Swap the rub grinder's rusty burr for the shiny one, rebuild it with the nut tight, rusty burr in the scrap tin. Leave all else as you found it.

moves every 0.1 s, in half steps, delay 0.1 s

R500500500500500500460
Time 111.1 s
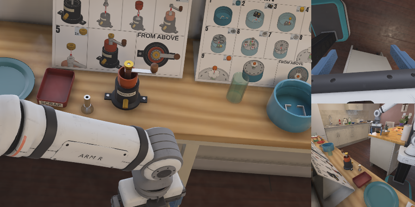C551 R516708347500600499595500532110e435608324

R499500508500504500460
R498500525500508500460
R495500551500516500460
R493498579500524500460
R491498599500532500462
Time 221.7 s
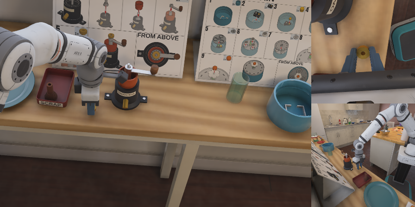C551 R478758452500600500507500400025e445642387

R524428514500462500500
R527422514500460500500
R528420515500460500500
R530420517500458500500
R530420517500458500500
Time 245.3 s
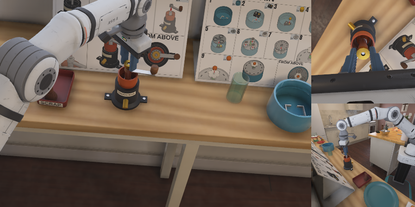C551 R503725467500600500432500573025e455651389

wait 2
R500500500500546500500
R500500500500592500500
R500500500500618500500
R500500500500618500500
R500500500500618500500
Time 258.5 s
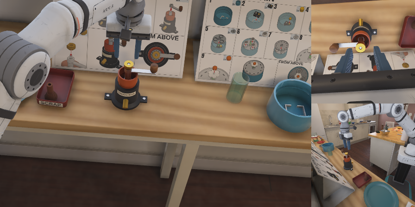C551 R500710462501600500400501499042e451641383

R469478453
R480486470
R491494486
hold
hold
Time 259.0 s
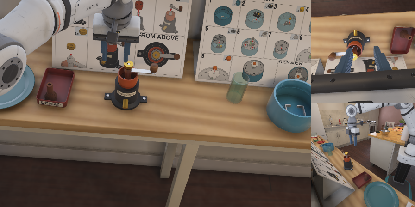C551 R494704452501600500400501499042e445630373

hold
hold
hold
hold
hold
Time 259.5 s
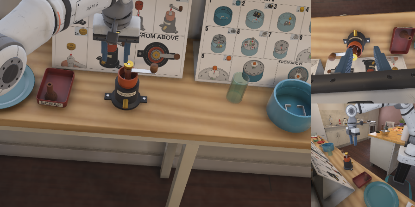C551 R494704452501600500400501499042e445630374

hold
hold
hold
hold
hold
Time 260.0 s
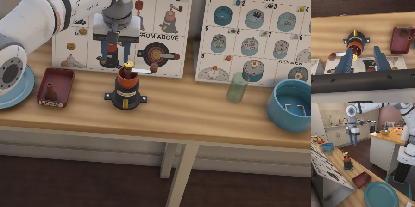C551 R494704452501600500400501499042e445630374

done
